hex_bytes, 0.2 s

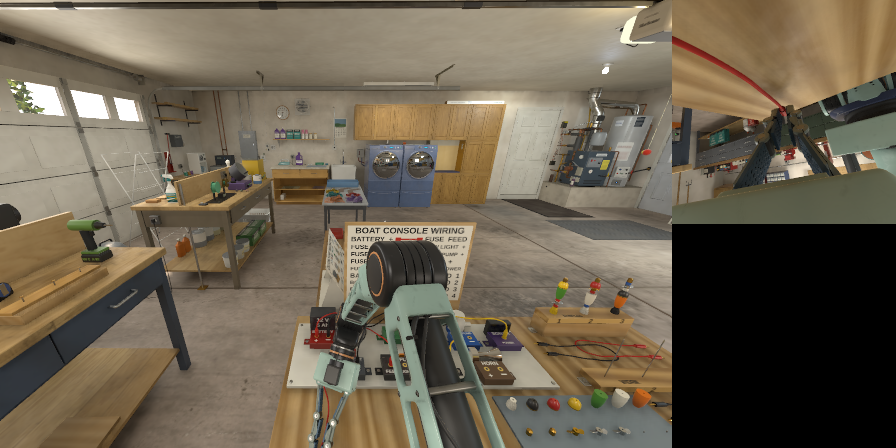R -39 637 318, -28 65 -71, 93 0 -37, 11. Base. Camera 681, 0 34 94, 100 0 0

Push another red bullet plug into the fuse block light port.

7308356C57B09577C4FFF800800800
